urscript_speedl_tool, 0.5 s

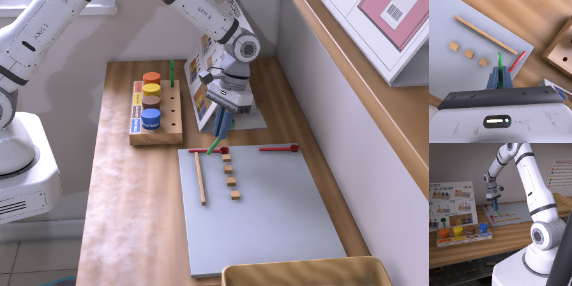R 23 717 1133, -21 96 -19, -66 1 75, 8. Camera 1626, 1 55 83, 100 -1 0

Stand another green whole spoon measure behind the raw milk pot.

speedl(in_tool([0.017, 0.105, -0.025, -0.05, -0.56, 0.42]), a=5)
rq_move(254)
